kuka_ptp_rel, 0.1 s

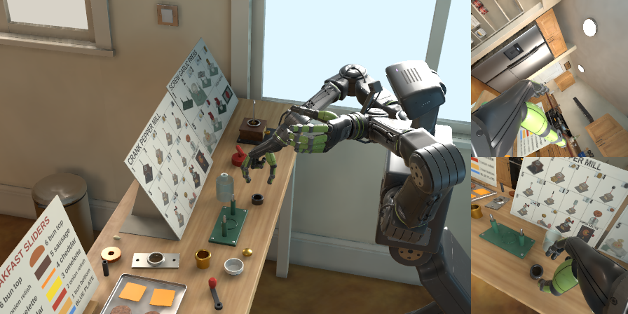R joints 95 56 -100 121 60 -51 79, 474 -125 75, -3 36 -93, 100 8 -1, 51, tips 15 14 124, 24 80 126, 6 80 125, -10 40 66, -21 39 59. L joints 9 147 53 140 -109 109 16, 321 252 536, 98 11 17, 13 -99 -9, 96, tips 15 12 123, 21 -106 124, 4 -106 125, -13 -107 122, -28 -104 102. Torso joints 396. Base. Camera 147 1515 1291, 20 -80 -56, -97 -24 1

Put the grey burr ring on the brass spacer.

R: PTP_REL {A1 0.28, A2 0.07, A3 0.12, A4 0.03, A5 0.52, A6 0.25, A7 -0.44}
R: GRIP(51.6)
L: PTP_REL {A1 0.37, A2 -0.20, A3 0.07, A4 -0.90, A5 -0.13, A6 -0.32, A7 -1.27}
SET_torso({t1 -5.4})
